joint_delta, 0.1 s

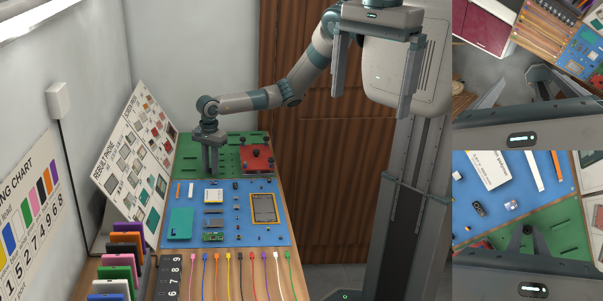R joints -18 39 22 101 -138 94 150, 327 -596 21, 0 0 -100, 34 -94 0, 25. L joints 116 37 -88 112 -64 98 -102, 500 152 562, 0 0 -100, 0 -100 0, 128. Torso joints 938. Base. Camera 1152 577 843, -54 -70 -46, -79 62 -2

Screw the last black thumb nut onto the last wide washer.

R479526521554535537482475 L500500500500500500500500 B500500500
